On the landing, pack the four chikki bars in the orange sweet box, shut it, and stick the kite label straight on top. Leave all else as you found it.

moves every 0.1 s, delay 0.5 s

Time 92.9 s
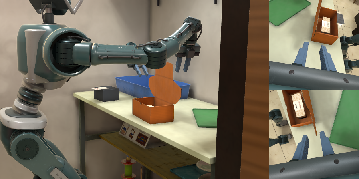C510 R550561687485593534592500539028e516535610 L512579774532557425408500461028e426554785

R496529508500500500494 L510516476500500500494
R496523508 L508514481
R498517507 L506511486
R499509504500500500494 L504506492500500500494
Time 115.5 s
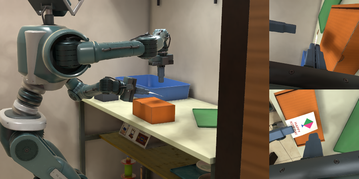C510 R530578715502600501591497542000e510530642 L515590713588521542480598492000e427596752

R494533508 L498515501500501499500
R493538509 L498515501500501499500
R494533507 L498513500
R496524504 L498511500500501500500
R499517501
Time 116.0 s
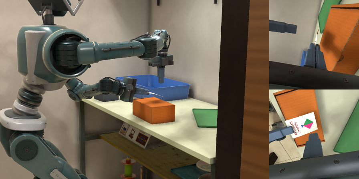C510 R530582716502600501591497542000e510533643 L515592713589522541480598491000e425596752

R500514501
R500513500 L500500500
R500511500
R500506500
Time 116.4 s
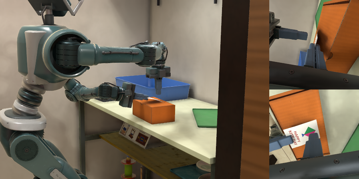C510 R527595719502600501591498542000e508539645 L514597713589521540481598491000e423597753

hold
hold
L500498500500500500513
L500496500
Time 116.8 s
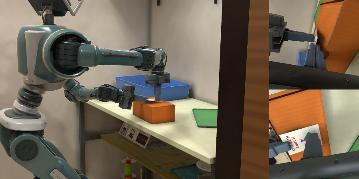C510 R527602719502600501591497542000e508543646 L514599713590521539481598492000e422597753

Le503498503
L499499499
L491500496
L483500493
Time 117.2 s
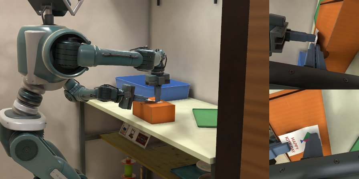C510 R527602719503600501591497542000e508543646 L514599713590521539481598492001e422597753

L480494495
L480488502
L484482519
R500504500 L489479536
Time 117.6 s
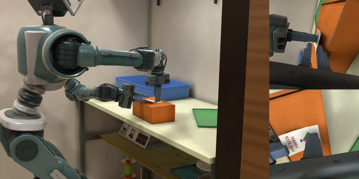C510 R527602719503600501591497542000e508543646 L513598713590521539481598492013e422597753

R500498500e502495498 L493481546e480477539
R497493499 L494485549e476472541
R489491495 L493486550e471470539
R482495491 L492486549e469469535
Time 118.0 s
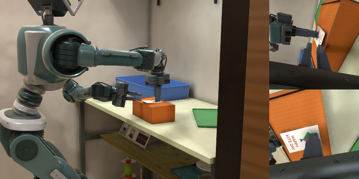C510 R527602719503600501591497542000e508543646 L504594713590521539481598492013e417597757

R486501493 L494487544
R494507497 L495489536
R498510499 L497493525
R500509500 L498497514
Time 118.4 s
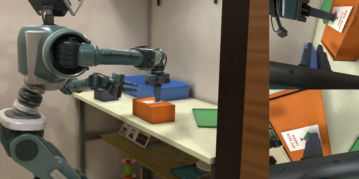C510 R525601719502600501591497542000e509541644 L501586733590521539481598492013e407586774

R501505500 L499499506500500500500
R500504500
R500498499
R497493498
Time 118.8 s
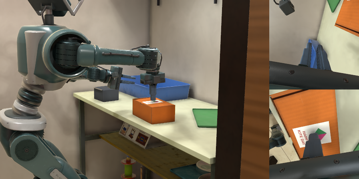C510 R521602717503600501591497542000e510542642 L498581751590521539481598492013e397574784

R489491495
R482494492
R486502493
R494507497
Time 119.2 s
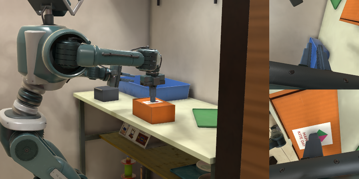C510 R521602717503600501591497542000e510543642 L498580753590521539481598491013e395573784

R499510500
R500509500
R500506500
hold
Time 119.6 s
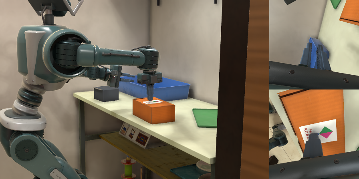C510 R515600714503600501591497542000e511542638 L498580753590521539481598491013e395573784

R500505500500500500500
hold
hold
R500495500 L501500501500500500537
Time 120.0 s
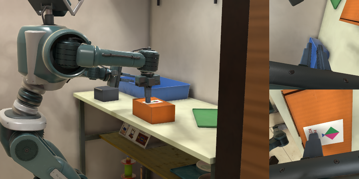C510 R515603714503600501591497542000e511543638 L498580753590521539481598491013e395573784

R500484498500500500540
R504471492501500500540e505483492 L500499500
R508465483500500500540e507479484
R513470472500500500540e509482472
R517477464500500501532e509489465
R519479461
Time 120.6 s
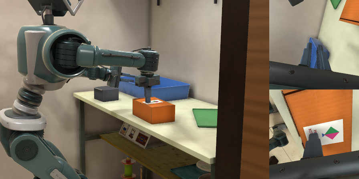C510 R515601714503600501591497542000e511542638 L498581753590521539481598491018e396573784

R519480461500500500500
R516483466
R513486472
R509491481
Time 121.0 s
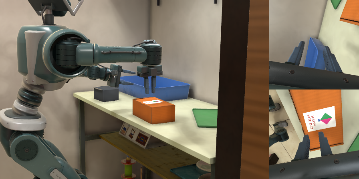C510 R519588704503600502591497542032e515535626 L498580753590521539481598491050e396573784

R505494489
R502498495
hold
hold
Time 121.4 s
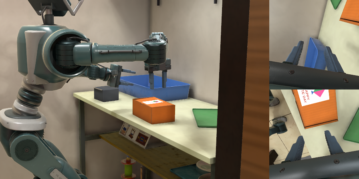C510 R526580689503600502591497542050e516532612 L498580753590521539481598491050e396573784

hold
hold
hold
hold
